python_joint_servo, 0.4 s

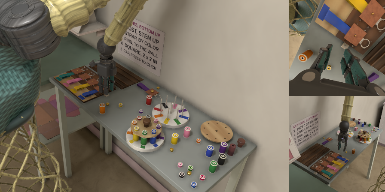R joints 110 8 28 117 82 30 4, 556 -40 68, 0 0 -100, 99 14 0, 36. Torso joints 846. Base. Camera -363 -900 905, 68 46 -57, 60 -79 7
arm.servo_j([1.917, 0.135, 0.497, 2.040, 1.435, 0.517, 0.074])
arm.gripper.move(0.036)
torso.move(0.846)
base.move(0.000, 0.000, 0.000)

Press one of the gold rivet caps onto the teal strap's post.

arm.servo_j([1.926, 0.178, 0.412, 2.107, 1.292, 0.474, -0.048])
arm.gripper.move(0.032)
